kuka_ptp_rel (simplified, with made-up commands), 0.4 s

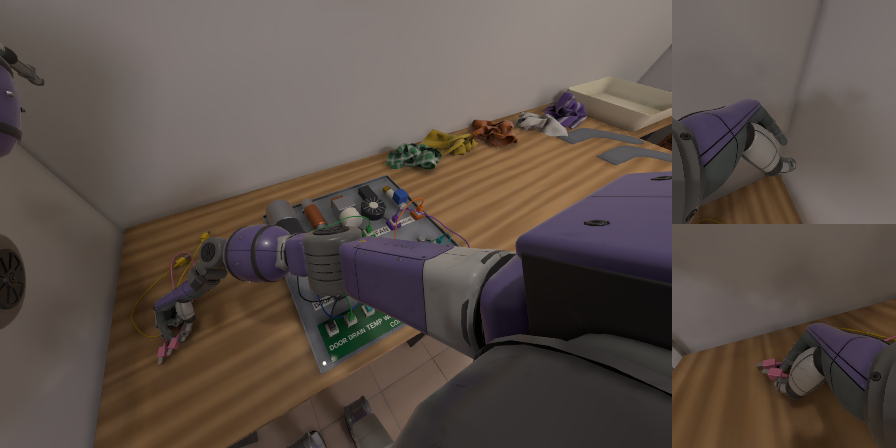R joints 63 -8 -79 38 112 -49 -30, 384 223 853, -59 35 -73, 50 86 0, 3, tips 15 34 123, 16 59 124, 7 44 71, -10 40 63. L joints 87 10 -23 68 -8 -97 95, 701 225 1284, 66 -16 -73, -24 -97 0, 13, tips 15 -27 125, 15 -66 125, 6 -43 74, -10 -40 66. Torso joints 517. Base. Head -28 50. Camera 98 -36 1409, 57 -30 -77, -47 -88 0

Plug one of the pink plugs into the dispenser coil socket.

R: PTP_REL {A1 0.28, A2 -0.21, A3 -0.54, A4 -0.42, A5 0.80, A6 0.09, A7 -0.31}
R: GRIP(1.7)
R: SET_thumb({thumb_x 0.1, thumb_y -3.7, thumb_z 1.2})
R: SET_index({index_x -0.5, index_y 4.5, index_z 1.5})
R: SET_middle({middle_x 0.1, middle_y 0.1, middle_z -2.7})
R: SET_ring({ring_x 0.0, ring_y 0.5, ring_z -2.3})
L: GRIP(13.0)
